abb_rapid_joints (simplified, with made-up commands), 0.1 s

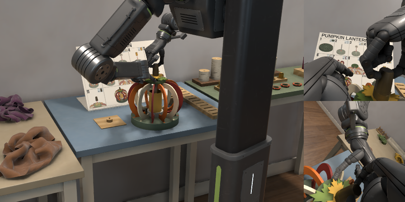R joints 87 35 -123 118 72 -24 -2, 356 -18 1035, 0 0 -100, 0 100 0, 9, tips 14 24 91, 14 54 92, 5 38 53, -8 35 48, -18 34 43. L joints 16 47 -74 118 136 32 -43, 369 19 1003, 18 -78 -60, -98 -7 -21, 54, tips 14 6 103, 13 -86 105, 5 -36 62, -8 -33 56, -18 -33 50. Torso joints 929. Base. Camera -823 1020 1472, 71 -61 -35, -65 -76 1
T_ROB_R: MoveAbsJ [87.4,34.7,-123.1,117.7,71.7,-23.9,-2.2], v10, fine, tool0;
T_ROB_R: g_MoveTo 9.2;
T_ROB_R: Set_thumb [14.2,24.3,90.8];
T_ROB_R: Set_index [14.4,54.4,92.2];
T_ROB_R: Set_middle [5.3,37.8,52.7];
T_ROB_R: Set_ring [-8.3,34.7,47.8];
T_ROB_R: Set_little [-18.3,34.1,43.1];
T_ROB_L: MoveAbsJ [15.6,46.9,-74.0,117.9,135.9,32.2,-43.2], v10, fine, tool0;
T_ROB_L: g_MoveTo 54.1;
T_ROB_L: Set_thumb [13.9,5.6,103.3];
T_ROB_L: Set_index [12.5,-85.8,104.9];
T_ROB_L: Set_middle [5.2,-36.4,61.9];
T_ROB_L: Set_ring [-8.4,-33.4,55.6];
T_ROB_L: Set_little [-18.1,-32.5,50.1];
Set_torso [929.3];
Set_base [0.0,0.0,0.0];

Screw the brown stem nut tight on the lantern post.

T_ROB_R: MoveAbsJ [89.2,32.8,-125.2,115.3,83.7,-22.1,-16.3], v100, fine, tool0;
T_ROB_R: g_MoveTo 0.0;
T_ROB_R: Set_thumb [17.7,47.7,76.3];
T_ROB_R: Set_index [20.3,30.3,75.6];
T_ROB_R: Set_middle [5.4,38.0,52.2];
T_ROB_R: Set_ring [-8.4,35.0,47.2];
T_ROB_R: Set_little [-18.0,34.4,42.9];
T_ROB_L: MoveAbsJ [15.7,46.8,-73.8,117.5,135.9,32.0,-43.0], v20, fine, tool0;
T_ROB_L: g_MoveTo 51.5;
T_ROB_L: Set_thumb [13.7,2.9,104.0];
T_ROB_L: Set_index [12.7,-86.2,104.9];
T_ROB_L: Set_middle [5.2,-37.0,61.5];
T_ROB_L: Set_ring [-8.4,-33.4,55.7];
T_ROB_L: Set_little [-17.9,-32.6,50.1];
